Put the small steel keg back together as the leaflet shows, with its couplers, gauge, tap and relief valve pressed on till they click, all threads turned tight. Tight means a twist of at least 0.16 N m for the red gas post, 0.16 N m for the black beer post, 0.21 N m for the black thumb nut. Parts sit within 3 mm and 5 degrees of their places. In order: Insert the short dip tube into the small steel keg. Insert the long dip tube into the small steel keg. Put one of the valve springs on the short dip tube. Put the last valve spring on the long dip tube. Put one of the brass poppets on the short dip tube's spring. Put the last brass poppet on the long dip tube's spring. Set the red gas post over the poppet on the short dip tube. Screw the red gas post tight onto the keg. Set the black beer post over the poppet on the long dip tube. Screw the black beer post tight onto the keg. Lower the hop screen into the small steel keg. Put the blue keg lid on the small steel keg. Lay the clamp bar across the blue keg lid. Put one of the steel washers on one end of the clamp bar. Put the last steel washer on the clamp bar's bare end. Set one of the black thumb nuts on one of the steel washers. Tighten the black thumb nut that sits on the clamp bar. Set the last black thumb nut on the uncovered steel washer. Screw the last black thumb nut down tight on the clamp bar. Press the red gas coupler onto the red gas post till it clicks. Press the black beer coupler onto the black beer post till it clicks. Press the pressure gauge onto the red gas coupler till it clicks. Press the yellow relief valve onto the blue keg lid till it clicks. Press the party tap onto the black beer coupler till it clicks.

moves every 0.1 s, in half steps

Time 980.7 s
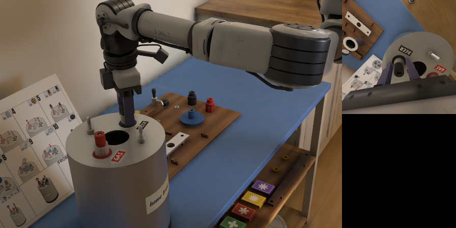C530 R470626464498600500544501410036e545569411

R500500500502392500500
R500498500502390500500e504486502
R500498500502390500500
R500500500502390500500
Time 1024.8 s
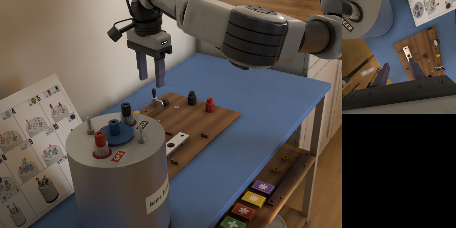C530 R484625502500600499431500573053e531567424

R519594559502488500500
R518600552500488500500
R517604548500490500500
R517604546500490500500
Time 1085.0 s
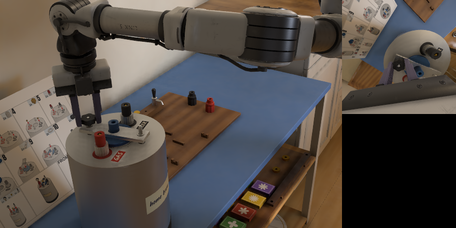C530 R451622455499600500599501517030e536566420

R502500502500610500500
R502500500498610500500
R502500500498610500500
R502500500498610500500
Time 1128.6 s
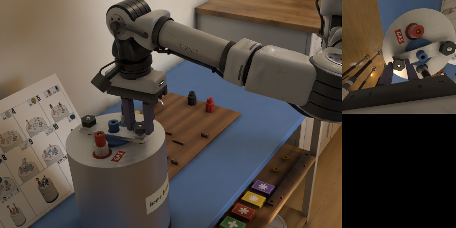C530 R479622444500600500416499555032e558580402

R500500500500608502500
R500500500500610502500e502494500
R500500500500610502500
R500500500502608502500
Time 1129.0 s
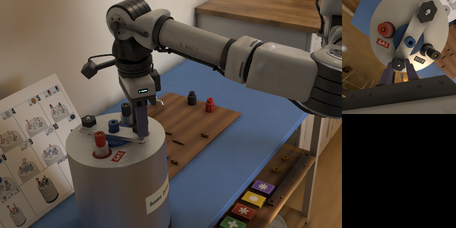C530 R479622444499600500479500598032e559578402

R498500502502602502500
R498500502502566502500
R498500502502526502500
hold
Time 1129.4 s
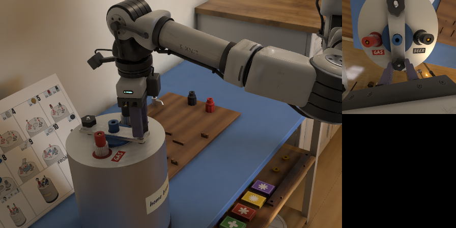C530 R479622444499600500518500598032e558580402

hold
R500500502502500500510
R500500502502500500509
hold
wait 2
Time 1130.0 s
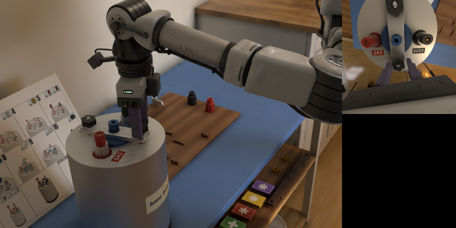C530 R479622445499600501518499598041e558580402

hold
R500500498500492500500
R500500498500456500500
R500500500500416500500
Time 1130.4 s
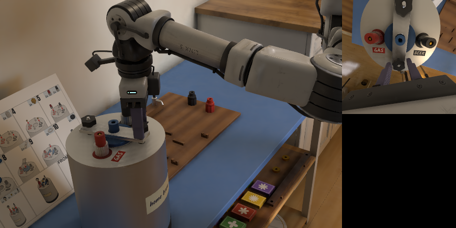C530 R479622444499600501498499600041e558580402

R500500500500394500500
R500500500500390500500
R500500500500390498500
R500500500502392498500
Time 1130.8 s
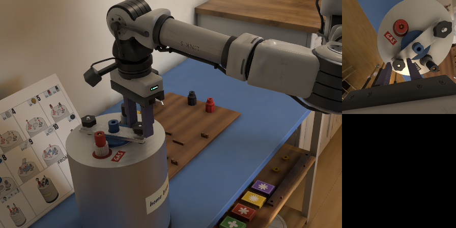C530 R479622444499600501428499569041e559576402

R500500500500392500500
R500500500500390500500
R500500500500390500500
R500500500502390500500
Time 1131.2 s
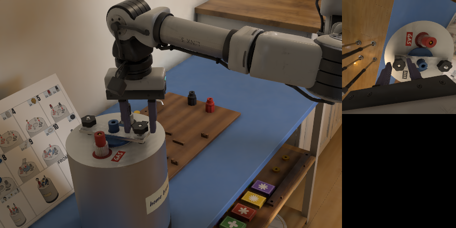C530 R479622444499600500400499498041e560572403

R500500500502390500500
R500500500500390500500
R500500500500390498500
R500498500500390498500
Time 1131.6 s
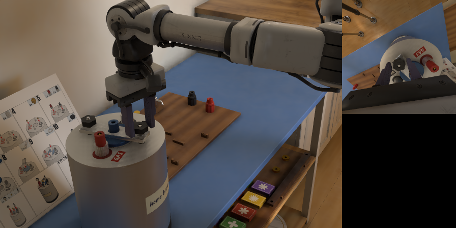C530 R479622445499600501431500428041e561567404

R500500500500390500500
R500500500500392500500
R500500500500392500500
R500500498500390500500e504484504
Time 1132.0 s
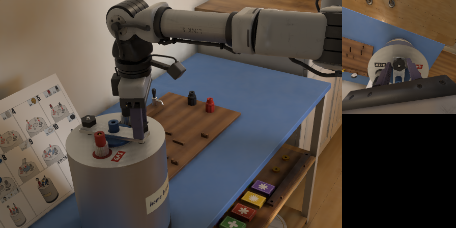C530 R479622444499600500502500400041e561562405

R500500500500390500500e500506498
R500500500502390500500
R500500500500390500500e500494502
R500498500500390500500e498506498
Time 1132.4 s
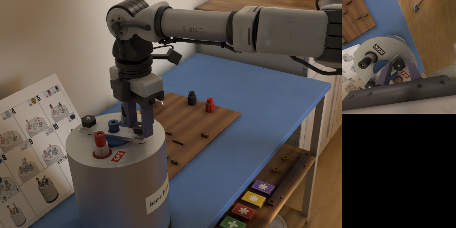C530 R479622444499600500572501431041e562561405

R500500500500390500500
R500502500500390500500e498504500
R500500500500392498500e498508498
R500500502502398498500
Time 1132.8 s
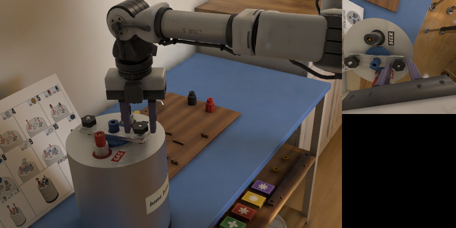C530 R479622444499600501600501501041e562563405

R500498500500434500500
R500500500500474500500
R500500500500496500500
hold
R500500500500500500460
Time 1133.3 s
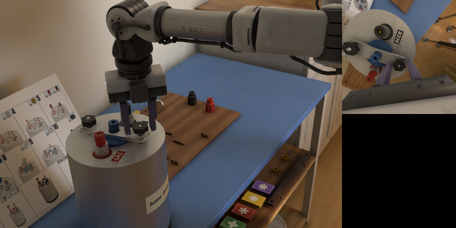C530 R479622445499600501598501521041e562561405

hold
hold
hold
hold
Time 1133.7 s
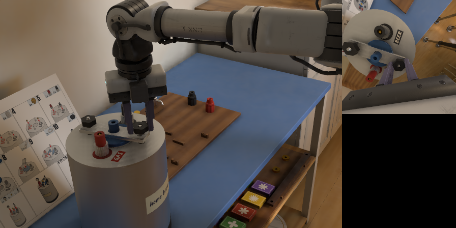C530 R479622445499600501598501522030e562561405

hold
R500500500500508500500
R500500500500544500500
R500500500500584500500
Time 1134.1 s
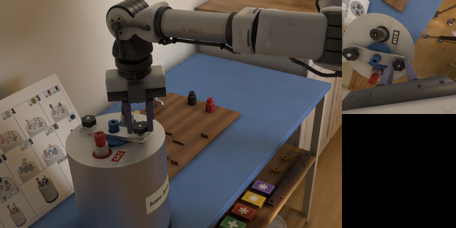C530 R479622445499600501600501501030e562562405

R500500500500606502500
R500500500500610502500
R500500500500610502500
R498500500500610502500
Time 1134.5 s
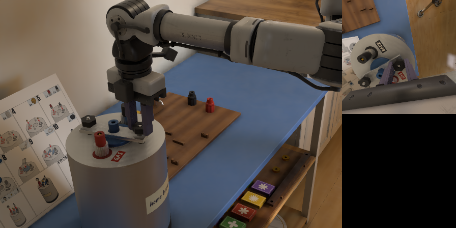C530 R479622445500600501572501430030e561567404

R498500500500610502500
R498500500500610502500
R498500500500610502500
R498500500500610502500
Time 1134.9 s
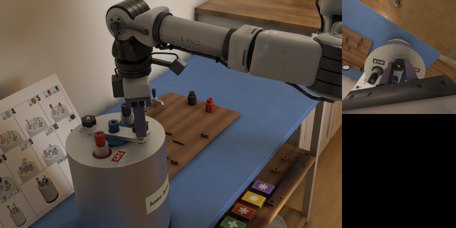C530 R479622444500600500501500400030e560572403

R498500500502610502500
R498500502502610502500
R498500502502610502500
R498500502502610502500
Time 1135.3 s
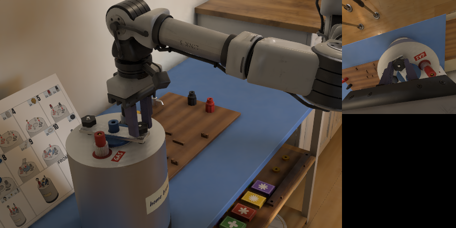C530 R479622444500600500430500428030e559575402

R498500502502610502500
R498500502502610502500
R498500502502610502500
R500500502502610500500e502494500
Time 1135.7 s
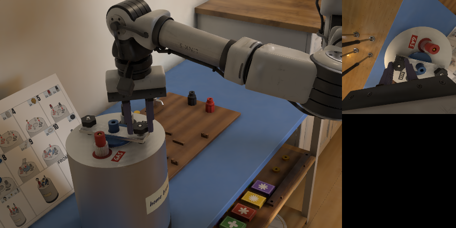C530 R479622444499600500400499499030e558579402

R500500502502610500500
R500500502502610500500
R500500502502610500500
R500500502502610500500
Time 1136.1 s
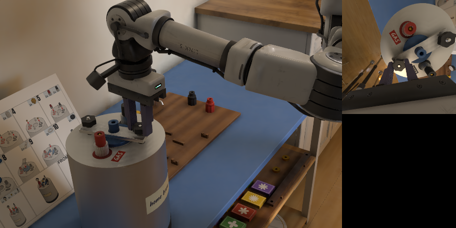C530 R479622444499600500428499570030e558579402

R500500502502610500500e504486500
R500500502502610500500
R500502502500610500500
R502500502500602500500
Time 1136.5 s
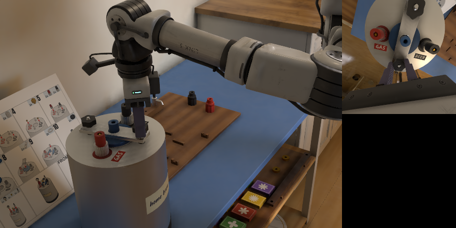C530 R479622444499600500498500600030e559579402

R502500502500566500500
R502500500500526500500
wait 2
R500500500500500500511
hold
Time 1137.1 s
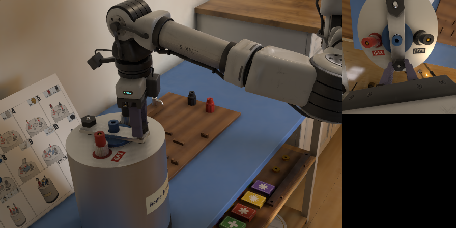C530 R479622444499600500519500598030e558580402

hold
hold
hold
hold
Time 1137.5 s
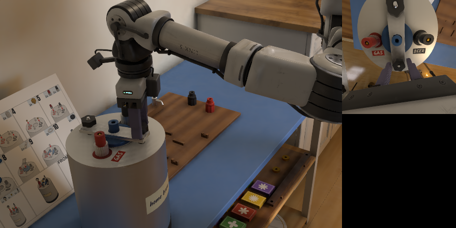C530 R479622444499600500518500598041e558580402

R500500500500492500500
R500500500500456500500
R500500500500416500500e506478501
R502500500502396500500
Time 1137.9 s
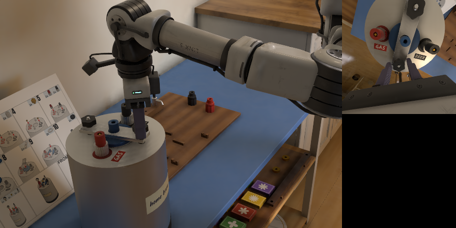C530 R479622444499600500479500598041e559578402

R502500500502392500500
R500500500500390498500
R498500500500390498500
R500500502502390500500
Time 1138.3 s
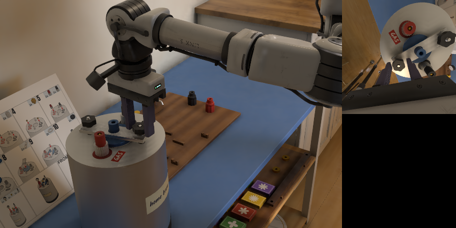C530 R479622444499600501416499555041e559574403

R502500500502390500500
R500500500500390500500
R500500500500390498500
R500500500500390500500
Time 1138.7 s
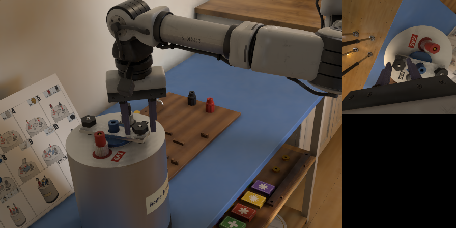C530 R479622445499600501402499479041e560569403

R500500500500390500500
R500500500502392500500
R500500500502392500500
R500500498500390500500
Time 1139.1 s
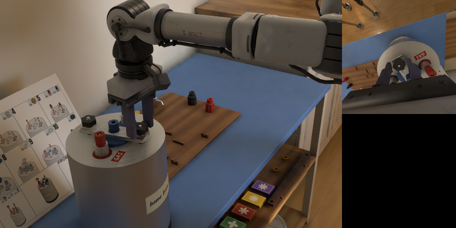C530 R479622445499600501445500416041e561564404

R500500500500390498500
R500500500500390500500e500500500
R500500500500390500500
R500500500502390500500e502494502
